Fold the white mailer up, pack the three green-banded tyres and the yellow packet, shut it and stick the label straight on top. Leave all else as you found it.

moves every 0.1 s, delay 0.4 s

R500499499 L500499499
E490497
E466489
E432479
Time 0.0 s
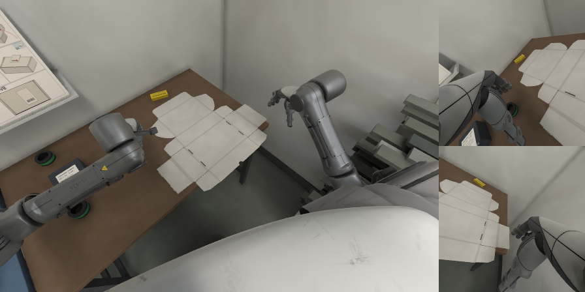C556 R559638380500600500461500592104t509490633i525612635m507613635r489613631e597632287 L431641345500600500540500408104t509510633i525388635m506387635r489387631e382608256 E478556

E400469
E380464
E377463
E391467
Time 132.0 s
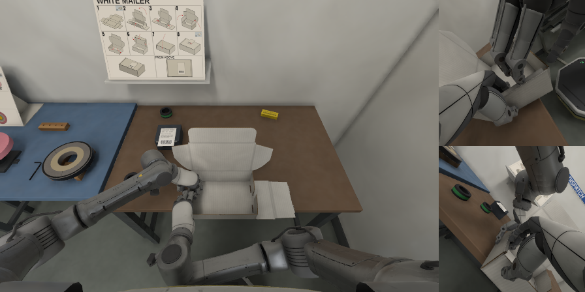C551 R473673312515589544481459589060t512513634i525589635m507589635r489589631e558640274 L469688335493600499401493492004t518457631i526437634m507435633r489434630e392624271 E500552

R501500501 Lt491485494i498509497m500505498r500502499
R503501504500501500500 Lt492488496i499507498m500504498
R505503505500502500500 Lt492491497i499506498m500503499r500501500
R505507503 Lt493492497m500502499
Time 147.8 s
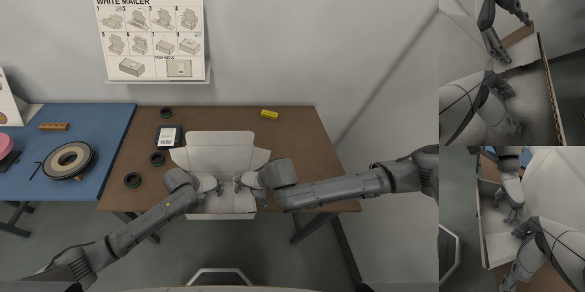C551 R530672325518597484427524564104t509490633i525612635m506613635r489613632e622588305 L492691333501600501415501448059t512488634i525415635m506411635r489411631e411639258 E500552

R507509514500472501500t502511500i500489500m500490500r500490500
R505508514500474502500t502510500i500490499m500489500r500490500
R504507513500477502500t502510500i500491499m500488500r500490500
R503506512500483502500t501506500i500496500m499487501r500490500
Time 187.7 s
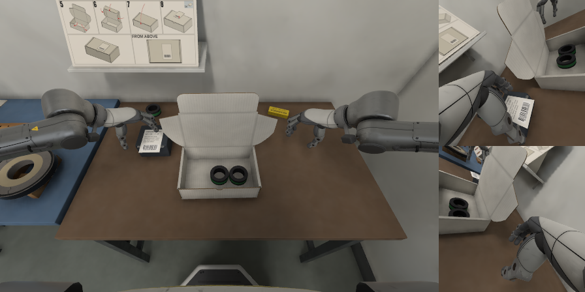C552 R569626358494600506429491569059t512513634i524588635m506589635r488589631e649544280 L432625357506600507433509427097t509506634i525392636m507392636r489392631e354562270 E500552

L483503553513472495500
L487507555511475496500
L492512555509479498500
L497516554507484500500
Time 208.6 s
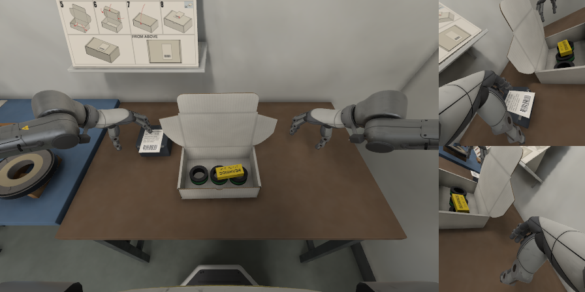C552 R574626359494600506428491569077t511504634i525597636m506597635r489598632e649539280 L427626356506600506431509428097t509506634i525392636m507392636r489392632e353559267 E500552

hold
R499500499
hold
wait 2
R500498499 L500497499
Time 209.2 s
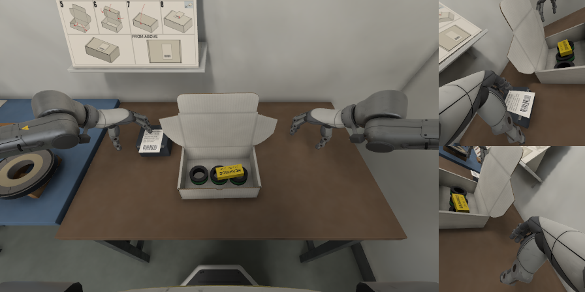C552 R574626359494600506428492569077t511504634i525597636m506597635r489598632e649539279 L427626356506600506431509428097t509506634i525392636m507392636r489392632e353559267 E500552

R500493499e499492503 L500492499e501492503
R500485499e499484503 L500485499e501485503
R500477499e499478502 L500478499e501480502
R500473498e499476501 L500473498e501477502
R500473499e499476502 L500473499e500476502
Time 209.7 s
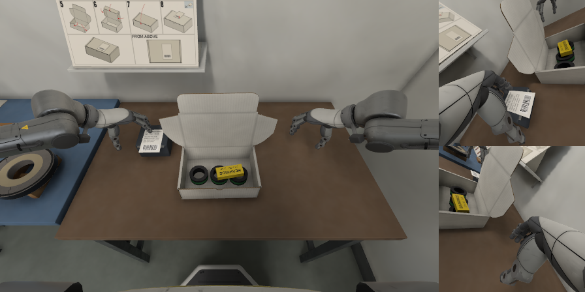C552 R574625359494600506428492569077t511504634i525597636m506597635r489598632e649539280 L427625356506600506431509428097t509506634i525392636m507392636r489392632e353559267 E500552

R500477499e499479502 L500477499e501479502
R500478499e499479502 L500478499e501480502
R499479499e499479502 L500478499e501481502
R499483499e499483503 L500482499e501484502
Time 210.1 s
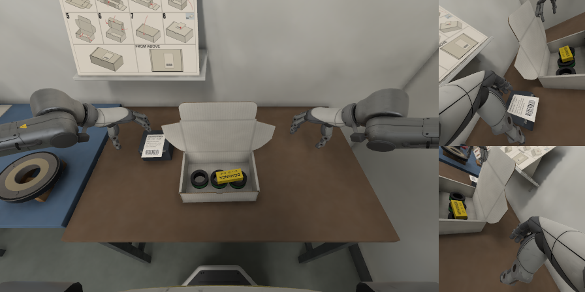C552 R574624359494600506428491569077t511504634i525597636m506597635r489598632e649539279 L427624356506600507431509428097t509506634i525392636m507392636r489392632e352559267 E500552

R500482499e499483502 L500482499e501484501
R500481499e499482502 L500481499e501483502
R500482498e499483502 L500482498e501484502
R500483498e499484502 L500484498e501485502
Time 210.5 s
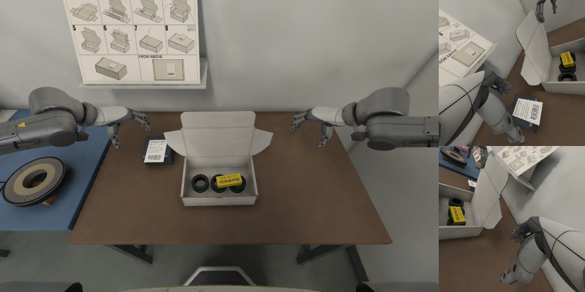C552 R574624359494600506428492569077t511504634i525597636m506597635r489598632e649538279 L427623356506600506431509428097t509506634i525392636m507392636r489392632e352558267 E500552

R500487499e499487503 L500487499e502487503
R500493499e499493504 L500493499e502494503
hold
hold
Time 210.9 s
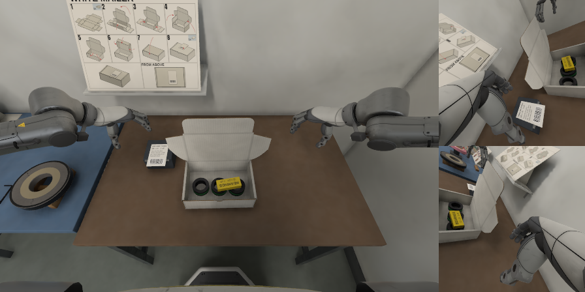C552 R574624359494600506428492569077t511504634i525597636m506597635r489598632e649537279 L427624356506600506431509428097t509506634i525392636m507392636r489392632e352557267 E500552

hold
hold
R498501494503495500500t501503500i500499500m500498500r500499500 L501500493502504500500t500499500i500501500
R497503489505489501500t501506500i500496500m500495500r500496500 L502503487505510499500t501495500i500505500m500504500r500504500
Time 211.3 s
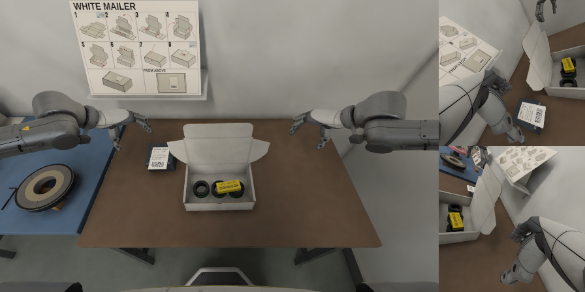C552 R574626359494600506428492569077t511504634i525597636m506597635r489598632e649539280 L427626356506600506431509428097t509506634i525392636m507392636r489392632e353559267 E500551

R496505484508483502500t501506500 L504505481508516498500t501492500i500508500m500508500r500507500
R494506480510479502500t501505500i500496500m500495500r500496500 L504507476510521498500t502491500i500509500m500510500r500510500
R492509480510478502500t501504500i500496500m500496500r500495500 L504508476511521498500t502490500i500509500m500510500r500510500
R494507486508482502500i500496500 L503506483508517498500t502490500i500510500m500510500r500510500
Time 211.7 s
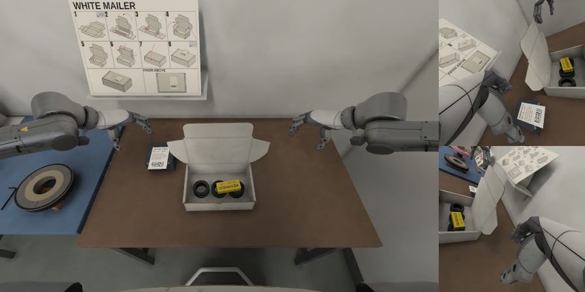C552 R574626358494600507426491567076t511505634i525597636m506597635r489598632e649539279 L427626355506600507429509430097t509505634i525393636m507392636r489392632e352558267 E500552

R498504493506487501500t500504500i500499500m500499500 L502504490505513499500t500497500i500501500m500501500r500505500
R499502495504489501500t500510500i500496500m500497500 L502503494504512499500t501487499i500506500m500504499r500505500
R498503494503489501500t500501500i500499500m500499500 L502502494504511498500t500499500i500502500r500501500
R498502493503489501500t499496500 L503502493504511498500t500499500i500504500m500505500r500502500
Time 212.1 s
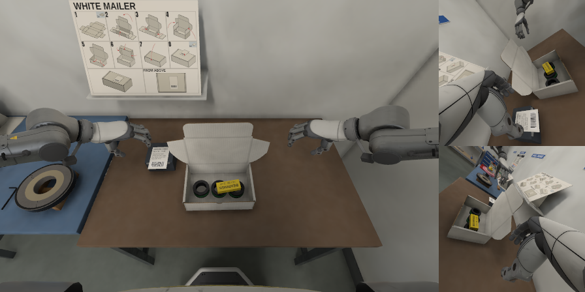C552 R571630351486597519410480538062t512512634i525591636m506590635r489591632e648533280 L429629346512597520412520456072t512493634i525405636m507404636r489404632e350554263 E500552

R498503493503488501500t499494500e492499513 L503502492504512499500e500517499
R498503495504486502500e493503513 L503503494504514499500t500501500e501526498
R496504501506476504500e486508525 L502504500505523497500e506540507
R495505507507465507500e479516537 L503505508506534494500e515550523
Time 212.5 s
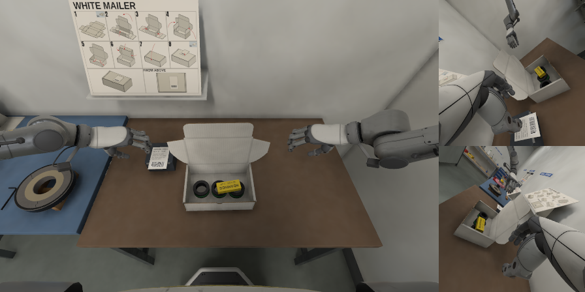C552 R571631349481595523405476521054t513517634i525588636m506588635r489590632e641522289 L430631344518595524407525473059t513485634i525411636m507410635r489410632e351552262 E500552

R495506515505459508500e474528543 L504504518505541491500e527552544
R495505523503457508500e471540544 L506503527503542491500e538544560
R492504527502457508500e466550544 L510502531502542492500e550534572
R487503526501460507500e461556541 L516502529502539494500e557523573
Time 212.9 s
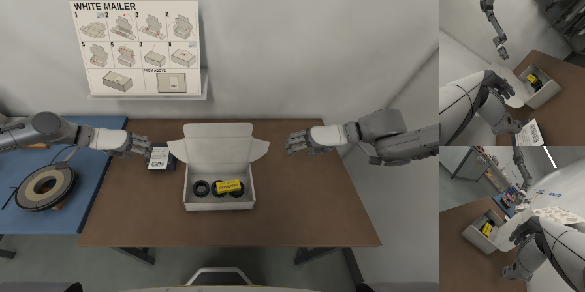C551 R568632349470592523405471491059t512513634i525589636m506588635r489590632e637523296 L432632343528593525404528502059t512487634i525412636m507412636r489410632e351562263 E500552

R473504516500475505500e469548528 L529503519501525497500e547513553
R459505506500490502500e478533518 L541504508500510500500
R452504500 L546504501
R453503499 L545504500
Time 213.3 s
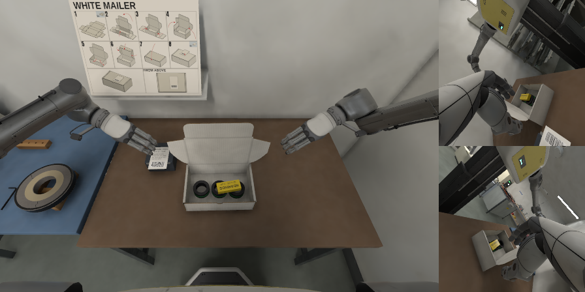C552 R565634356451587502432463437059t512513634i525589636m506589635r489590632e625537311 L435634352551586506428539557059t512487634i525412636m507412636r489410632e365581283 E500552

R462503500 L535505502
R473503502 L525504503
R486501501 L513501501
L505499499
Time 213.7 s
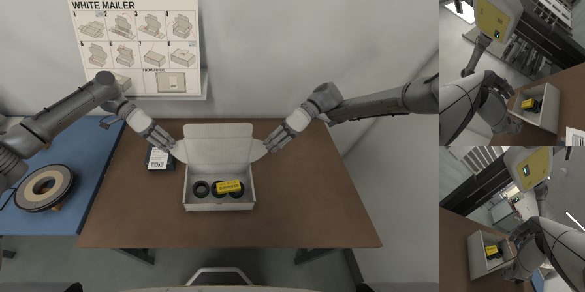C552 R548636359449586494444461427059t512513634i525589636m506589635r489590632e615550320 L452636357553585498438540568059t512487634i525412636m507412636r489410632e379586298 E500552

R500498498501500501500
hold
hold
hold
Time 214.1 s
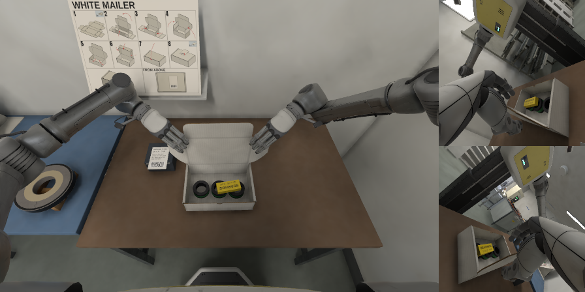C552 R539637359449586494444461427059t512513634i525589636m506589635r489590632e610553322 L461637358552585498438540568059t512487634i525412636m507412636r489410632e385589301 E500552

hold
L499499499
hold
hold
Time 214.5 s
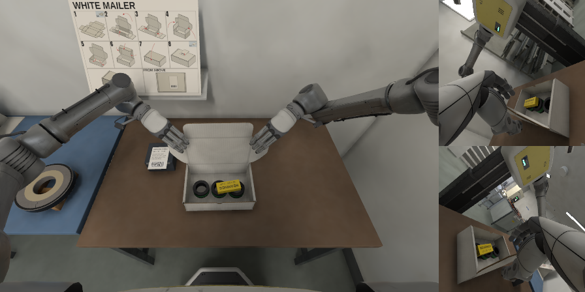C552 R539637360448585495444461427059t512513634i525589636m506589635r489590632e610553323 L461637358552585498438540568059t512487634i525412636m507412636r489410632e385589302 E500552

hold
hold
R498499496500507500500 L501499496500493500500
R497499494500515500500 L502499492500485500500
R496498491500521500500 L503498487501479500500e473500472
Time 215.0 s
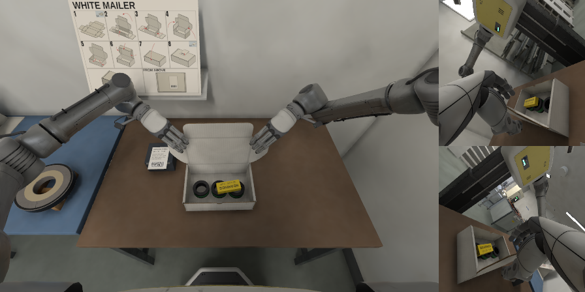C552 R539637359448585495444461427059t512513634i525589636m506589635r489590632e610553323 L461637358552585498438540568059t512487634i525412636m507412636r489410632e385589302 E500552

R495498489500525500500 L504498485501475500500e470498467
R495498488501528501500 L504498486500472500500e471497465
R495499488501528501500 L505499487500471500500e473495467
R494499487501528501500t500501500 L507500488501472500500r499501499e476491471
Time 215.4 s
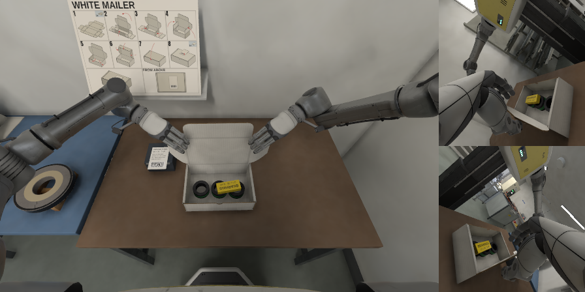C552 R538637358448585502434461435059t512513634i525589636m506589635r489590632e615552319 L462637356552585505429539558059t512487634i525412636m507412636r489410632e381589297 E500552

R492499487500528501500 L508501488501473499500t500499500e480487477
R490499486500524501500 L511500487501476499500e487490484
R488500485501519500500t500503500r499500499 L514499485501481499500e495511481
R485500485501513500500 L518497485501487498500t500498500
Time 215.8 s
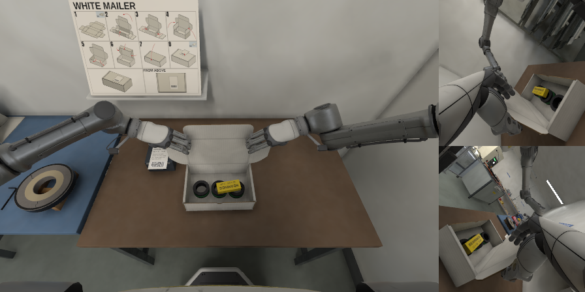C552 R535637356453585521415461465061t512511634i525589636m506589635r489589632e629552309 L463637353544586525411538526060t512488634i525412636m507412636r489410632e368587284 E500552

R481499484501505501500 L522497484501495498500r499499501
R476499485501495501500i500499500m500499500r500499500 L526498486501505498500i500501500m500501500r500501501
R472499488500485501500t501510500i500496500m500498500r500495501 L528500490500515499500t501491500i500504500m500502500r500505500
R473499494500479501500t501514499i500494499m500497499 L526500496500520500500t501486499i500506499m500503499r501506500
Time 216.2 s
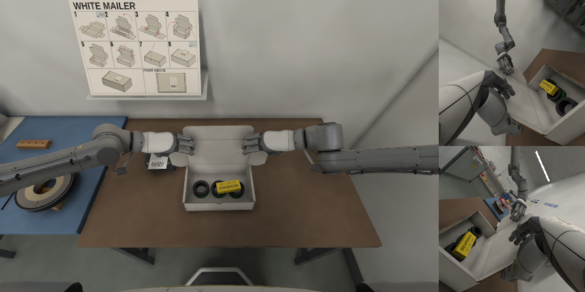C552 R532637352461586534408461491062t512510634i525589636m506589635r489589631e639564296 L467638349535586537407537500062t512489634i525412636m507412636r489412631e362585275 E500552

R477499500500480500500t501503500i500501500m500501500r500502500 L521499501500519500500t501496500i500498500m500499500r500498500
R486498501500487500500t500501500 L515498500500513499500t500498500i500496500r500495500
R500498497500499500500 L501497496500501499500
R513498495500511500500 L488498495500489500500
